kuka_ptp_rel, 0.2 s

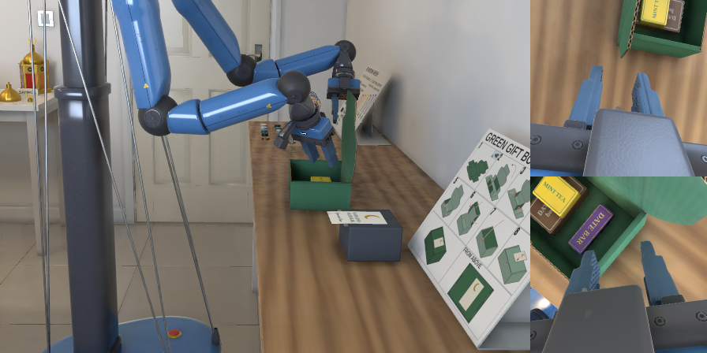R joints 6 3 108 29 -90 -52, 520 -149 942, 35 46 -82, 79 -62 -1, 46. L joints 12 28 79 37 -111 -88, 587 200 980, 0 -57 -82, -100 -3 3, 34. Torso joints 745. Base. Camera 455 -1642 1304, -5 96 -27, 100 6 2

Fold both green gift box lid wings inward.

R: PTP_REL {A1 6.85, A2 9.66, A3 -10.21, A4 5.28, A5 -10.31, A6 -17.02}
R: GRIP(33.8)
L: PTP_REL {A1 0.02, A2 0.15, A3 -0.37, A4 -0.03, A5 0.13, A6 -0.12}
